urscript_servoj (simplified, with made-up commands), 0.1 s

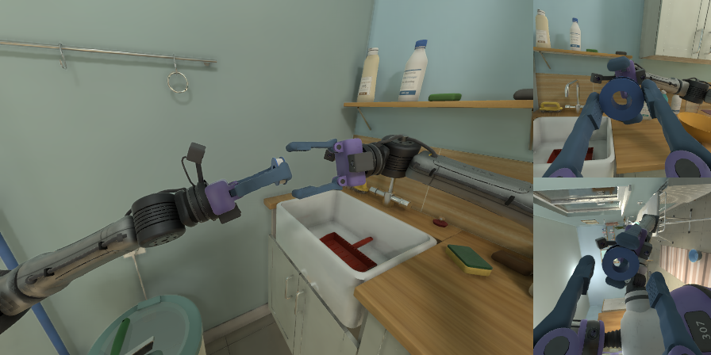R joints 96 22 -82 73 -7 67 -148, 472 57 356, -47 88 -7, -24 -20 -95, 70. L joints 51 55 -42 133 34 -12 -115, 455 95 352, 52 -81 28, -84 -43 31, 50. Torso joints 237. Camera 130 24 467, 90 25 -35, 26 -97 0
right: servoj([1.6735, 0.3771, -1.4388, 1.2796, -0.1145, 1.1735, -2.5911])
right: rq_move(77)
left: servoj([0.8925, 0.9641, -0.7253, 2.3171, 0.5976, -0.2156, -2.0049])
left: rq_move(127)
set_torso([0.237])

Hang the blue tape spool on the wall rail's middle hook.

right: servoj([1.6546, 0.4331, -1.4254, 1.2881, -0.1240, 1.2226, -2.5937])
left: servoj([0.8794, 1.0609, -0.6563, 2.3430, 0.6137, -0.2554, -1.9546])
left: rq_move(135)
